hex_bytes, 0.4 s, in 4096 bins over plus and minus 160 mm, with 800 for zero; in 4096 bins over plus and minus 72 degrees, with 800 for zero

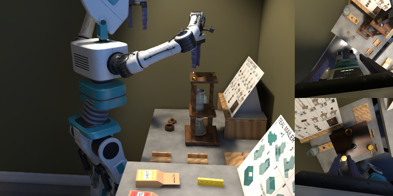R 257 411 1648, 0 100 -1, -58 0 -81, 27. L -64 205 1772, 0 100 0, 61 0 -79, 128. Base. Camera 1555, -1 34 94, 100 3 0

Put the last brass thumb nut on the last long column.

76C7D48AF800800800D97800800800800800800000800800800
